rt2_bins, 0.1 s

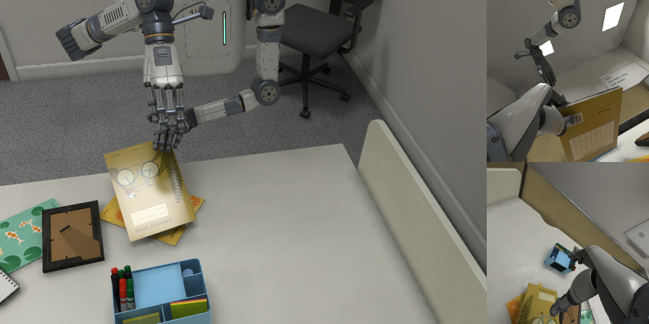R 516 -127 1142, 0 0 -100, 100 0 0, 96, tips 15 -12 123, 21 106 124, 4 106 125, -13 107 122, -28 104 102. L 369 -178 906, 91 -36 -21, -20 7 -98, 1, tips 16 -39 123, 21 -56 126, 4 -54 124, -12 -50 122, -28 -52 109. Camera 1342 -150 1760, -71 15 -69, 19 98 1

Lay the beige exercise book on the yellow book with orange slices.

0 128 128 128 128 128 128 0 128 128 128 128 128 128 128 128 128 128 128 128 128 128 128 126 128 120 131 131 128 255 128 128 128 128 128 128 128 128 128 128 128 128 128 128 128
